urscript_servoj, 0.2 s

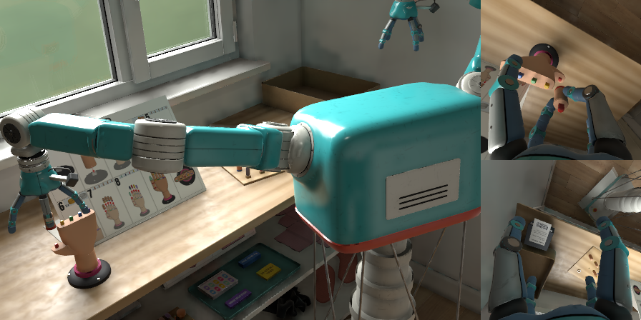R joints 130 78 -93 92 -57 105 131, 437 -324 328, 0 0 -100, 0 100 0, 126, tips 0 -73 123, 72 0 123, 0 72 123, -72 0 123. L joints 81 136 -92 73 -69 92 137, 122 774 186, -3 1 -100, -100 -6 3, 14, tips 0 13 122, 76 0 121, 0 -14 122, -75 0 122. Torso joints 299. Base. Camera -936 692 797, 84 -28 -46, -35 -93 -7
servoj([2.2613, 1.3626, -1.6277, 1.6030, -0.9989, 1.8297, 2.2935]) # right
rq_move(0) # right
set_thumb([0.000, -0.073, 0.123]) # right
set_index([0.072, 0.000, 0.123]) # right
set_middle([0.000, 0.072, 0.123]) # right
set_ring([-0.072, 0.000, 0.123]) # right
servoj([1.4221, 2.3784, -1.5991, 1.2819, -1.2029, 1.6055, 2.3926]) # left
rq_move(226) # left
set_thumb([0.000, 0.013, 0.122]) # left
set_index([0.076, 0.000, 0.121]) # left
set_middle([0.000, -0.014, 0.122]) # left
set_ring([-0.075, 0.000, 0.122]) # left
set_torso([0.299])
set_base([0.000, 0.000, 0.0000])

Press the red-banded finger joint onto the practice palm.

servoj([1.4265, 2.3842, -1.6641, 1.3200, -1.1903, 1.5351, 2.3985]) # left
rq_move(255) # left
set_thumb([0.000, -0.002, 0.113]) # left
set_index([0.075, 0.000, 0.122]) # left
set_middle([0.000, 0.008, 0.109]) # left
